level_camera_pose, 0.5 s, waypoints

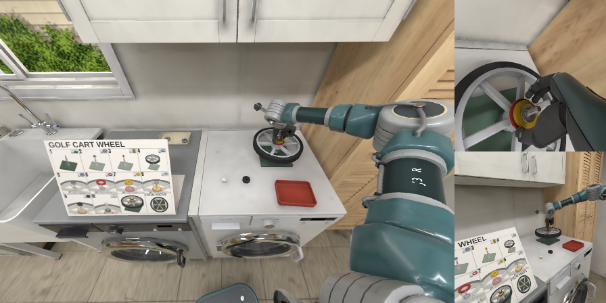R 250 478 565, 3 100 1, 76 -3 65, 51, tips 15 14 124, 24 80 125, 7 80 126, -10 41 66, -21 39 60. Base. Camera 1452, 0 71 71, 100 0 0
R563620391503600501576497565051t500500500i500500500m500500500r500500500l500500500 B500500500

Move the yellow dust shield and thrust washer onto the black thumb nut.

R563620391503600501576497565044i500491500m500496500
